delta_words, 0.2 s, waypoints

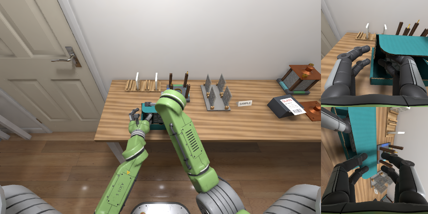R 30 530 436, 0 76 64, 0 -64 76, 30, tips 18 -23 146, 18 23 146, -18 24 147, -18 -23 147. L -97 600 437, -2 29 96, 100 -2 2, 24, tips 18 22 146, 18 -18 146, -18 -18 146, -18 17 146. Base. Head 0 52. Camera 1550, 0 78 62, 100 0 0

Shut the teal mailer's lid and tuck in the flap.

R down 1 tipaway 0 open 3t501497501i500500500m500500499r500501500 L left 23 up 8 near 12 tipnear 3 cw 1 close 3t500498500i500500500m500500500r500500500 B500500500
